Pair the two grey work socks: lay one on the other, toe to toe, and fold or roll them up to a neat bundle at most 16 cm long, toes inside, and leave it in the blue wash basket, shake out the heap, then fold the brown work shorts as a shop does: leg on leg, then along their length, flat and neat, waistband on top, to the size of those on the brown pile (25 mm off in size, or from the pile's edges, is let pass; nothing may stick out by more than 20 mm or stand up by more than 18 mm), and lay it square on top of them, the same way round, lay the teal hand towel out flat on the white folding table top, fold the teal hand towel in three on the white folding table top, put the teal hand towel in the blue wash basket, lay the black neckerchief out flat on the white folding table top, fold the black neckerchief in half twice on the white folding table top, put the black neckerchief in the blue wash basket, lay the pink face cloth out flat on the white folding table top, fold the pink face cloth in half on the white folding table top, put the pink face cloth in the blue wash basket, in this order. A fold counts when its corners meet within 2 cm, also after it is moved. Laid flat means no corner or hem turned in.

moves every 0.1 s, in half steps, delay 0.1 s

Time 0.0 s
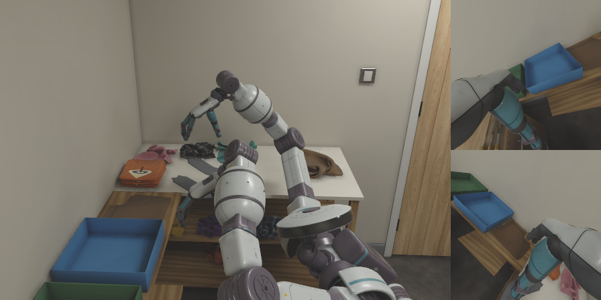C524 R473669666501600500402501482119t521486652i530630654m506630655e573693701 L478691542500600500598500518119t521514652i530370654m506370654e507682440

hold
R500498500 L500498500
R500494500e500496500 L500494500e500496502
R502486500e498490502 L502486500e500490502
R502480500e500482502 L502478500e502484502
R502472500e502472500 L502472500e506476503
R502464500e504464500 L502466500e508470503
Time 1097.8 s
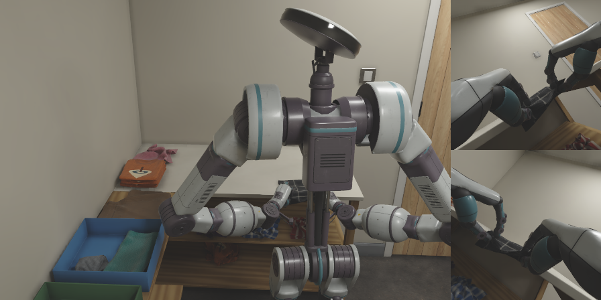C524 R604755679475558577482419555009t522548652i529576654m506578654e696707544 L573756681535558573475582448014t522458653i530429654m506417654e452711572

Ri500501500 Lm500500501
Lm500501500
Rt500497501 Li500501500
Ri500501500 Lm500501500
hold
hold
hold
hold
Rt500499500
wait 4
L500502500
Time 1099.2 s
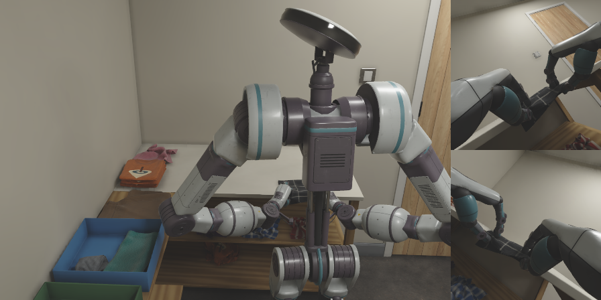C524 R604755679475558577482419555014t522544653i529578654m506578654e696707544 L573756681535558573475582448014t522458653i530430655m506418655e452711572

R502502500t500493501i500506501m500506501 L500504500t499506501i500493501m500495501
R502504500t500479501i500518501m500517501 L500504500t499520501i501478502m500485501
R502504500t500469500i500525500m500520500 L498504502t500530500i500469500m500478500
R500504500t500474500i500521500m500518500 L498504502t500525499i500478499m500482499
Rm500512499 Li500485498
R502504500502500502500 L500504500
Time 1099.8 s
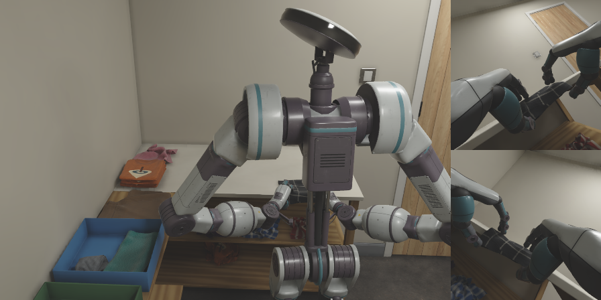C524 R604756679475558577482419555069t521513654i530604655m506601655e696707544 L572757681535558573475582448068t521487654i530400655m506396655e452711572

hold
R502504500 L500504500
hold
R502504500 L498502500
L498502500
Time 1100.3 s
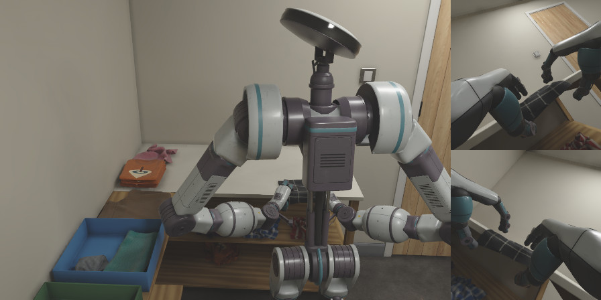C524 R604757679474557578482418555075t521510654i530606655m506605654e696707545 L572758681535558573475582448075t521490653i530395654m506394654e452711572

R502504500 L498504502
L500504502
R502504502
L500504500
R502504500 L498504500
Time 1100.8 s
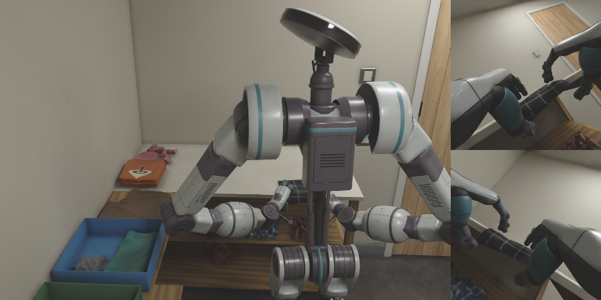C524 R605758679475558578482418555075t521510654i530606655m506605654e696707546 L572758681535558573475582448075t521490653i530395654m506394654e452711573

L498504500500500498500
R502504500
L500504500
R502504500
L498504502
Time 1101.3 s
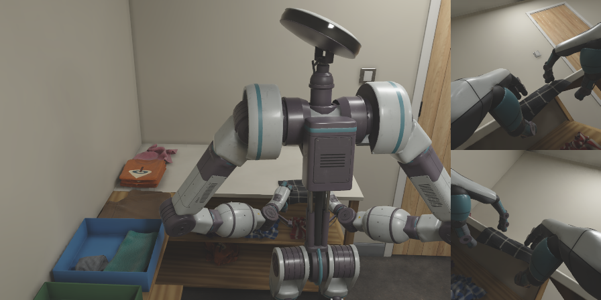C524 R605758679475557578482418555075t521510654i530606655m506605654e696707546 L572759681536557574475582448075t521490653i530395654m506394654e452711573

R502504500
L498502500
L500502500
hold
hold
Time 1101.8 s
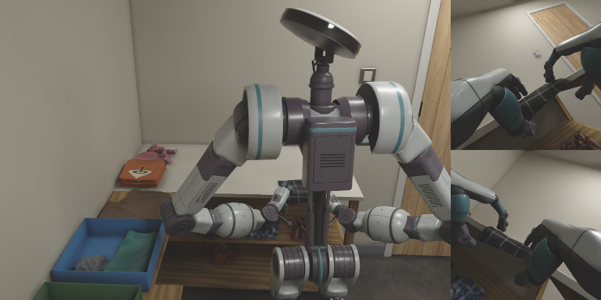C524 R606759679475557578482418555075t521510654i530606655m506605654e697707546 L571760682536557574475582448075t521490653i530395654m506394654e452711573

hold
R500504500 L500502498
R500506498 L500504498
R498506498 L500506496
R498504498 L500506498
R500506498 L500508498
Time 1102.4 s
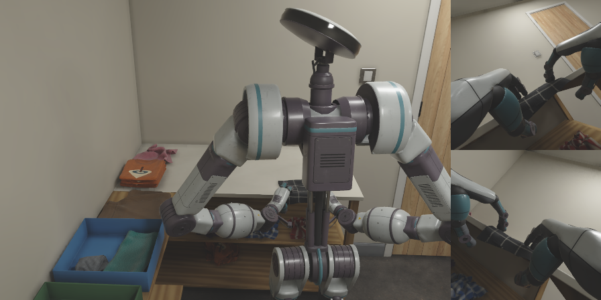C524 R605760679475558578482418555075t521510654i530606655m506605654e696707546 L571761681536557574475582448075t521490653i530395654m506394654e452712573

R500506496 L500506498
L500504498
hold
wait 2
L500502500
R500502500 L500504500
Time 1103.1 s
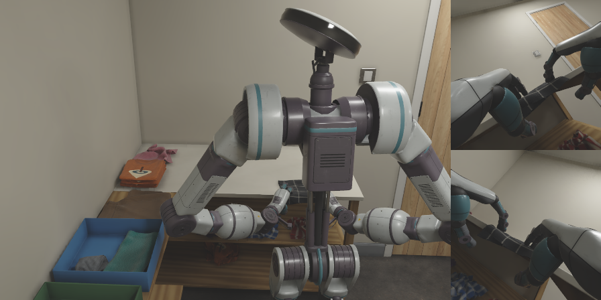C524 R605761679475558578482418555075t521510654i530606655m506605654e696707546 L571762681536557574475582448075t521490653i530395654m506394654e453712573

R500504500 L500504500
R500504500 L500504500
R500504500 L500504500m500501500
R500504500 L500504500
R500504502 L500504500m500502500
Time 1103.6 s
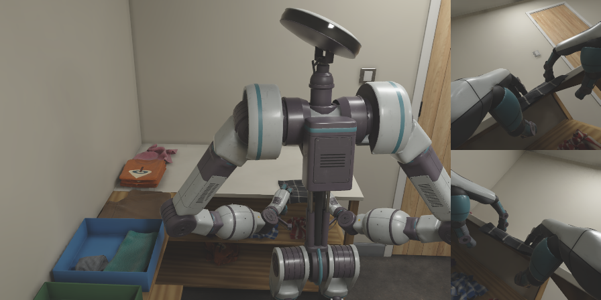C524 R605761678474557578483418555076t521510654i529607655m506606654e696707546 L571762681536557574475582448076t521490653i530394654m506393654e453712573

hold
Ri501498500m500499501 Li500501501
R500502500500498500500 Lm500503500
hold
Lm500504500
hold
